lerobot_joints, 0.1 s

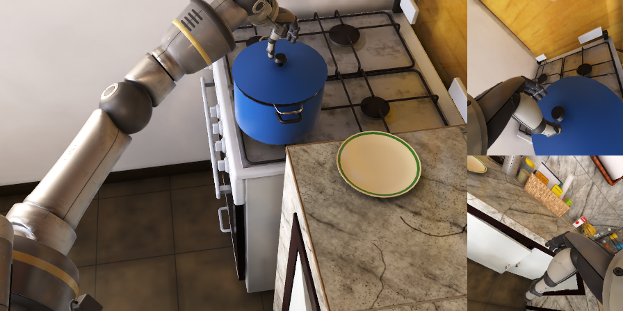R joints 159 19 -72 123 -86 106 -76, 509 30 1112, 0 0 -100, 100 0 0, 81, tips 13 -10 103, 18 89 104, 3 90 105, -11 90 102, -24 88 86. L joints -43 103 112 40 58 -75 12, 593 796 1021, 0 1 -100, -59 -81 0, 58, tips 13 -4 105, 18 -74 105, 3 -75 105, -10 -76 102, -23 -76 91. Torso joints 100. Camera 613 -87 1761, -10 61 -79, 99 12 -3
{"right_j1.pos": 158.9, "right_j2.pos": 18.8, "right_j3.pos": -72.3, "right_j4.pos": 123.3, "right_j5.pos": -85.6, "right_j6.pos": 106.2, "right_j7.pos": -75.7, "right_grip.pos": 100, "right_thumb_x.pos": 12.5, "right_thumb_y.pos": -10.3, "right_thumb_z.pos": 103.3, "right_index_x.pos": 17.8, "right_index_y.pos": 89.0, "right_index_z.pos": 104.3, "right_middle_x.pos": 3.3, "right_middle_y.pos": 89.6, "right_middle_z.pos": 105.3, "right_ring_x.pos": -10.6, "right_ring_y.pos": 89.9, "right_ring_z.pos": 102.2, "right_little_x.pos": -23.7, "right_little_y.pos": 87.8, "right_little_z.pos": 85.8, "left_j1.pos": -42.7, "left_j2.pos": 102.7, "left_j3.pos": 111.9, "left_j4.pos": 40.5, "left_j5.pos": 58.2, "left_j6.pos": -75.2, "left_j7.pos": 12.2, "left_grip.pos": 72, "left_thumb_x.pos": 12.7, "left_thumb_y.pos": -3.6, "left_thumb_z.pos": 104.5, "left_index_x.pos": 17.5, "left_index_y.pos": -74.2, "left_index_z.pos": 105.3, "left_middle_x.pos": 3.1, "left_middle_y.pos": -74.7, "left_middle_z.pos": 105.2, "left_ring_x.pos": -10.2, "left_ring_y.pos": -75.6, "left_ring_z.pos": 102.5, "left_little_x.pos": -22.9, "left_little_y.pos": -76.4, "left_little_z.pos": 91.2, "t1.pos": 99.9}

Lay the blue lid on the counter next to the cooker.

{"right_j1.pos": 158.9, "right_j2.pos": 18.8, "right_j3.pos": -72.3, "right_j4.pos": 123.3, "right_j5.pos": -85.6, "right_j6.pos": 106.2, "right_j7.pos": -75.7, "right_grip.pos": 100, "right_thumb_x.pos": 12.5, "right_thumb_y.pos": -10.3, "right_thumb_z.pos": 103.3, "right_index_x.pos": 17.8, "right_index_y.pos": 89.0, "right_index_z.pos": 104.3, "right_middle_x.pos": 3.3, "right_middle_y.pos": 89.6, "right_middle_z.pos": 105.3, "right_ring_x.pos": -10.6, "right_ring_y.pos": 89.9, "right_ring_z.pos": 102.2, "right_little_x.pos": -23.7, "right_little_y.pos": 87.8, "right_little_z.pos": 85.8, "left_j1.pos": -46.6, "left_j2.pos": 99.7, "left_j3.pos": 110.4, "left_j4.pos": 45.4, "left_j5.pos": 61.4, "left_j6.pos": -73.3, "left_j7.pos": 15.7, "left_grip.pos": 60, "left_thumb_x.pos": 12.6, "left_thumb_y.pos": -7.8, "left_thumb_z.pos": 104.5, "left_index_x.pos": 17.5, "left_index_y.pos": -69.2, "left_index_z.pos": 105.3, "left_middle_x.pos": 3.8, "left_middle_y.pos": -70.6, "left_middle_z.pos": 105.2, "left_ring_x.pos": -10.3, "left_ring_y.pos": -72.2, "left_ring_z.pos": 102.5, "left_little_x.pos": -23.1, "left_little_y.pos": -72.7, "left_little_z.pos": 91.7, "t1.pos": 99.9}
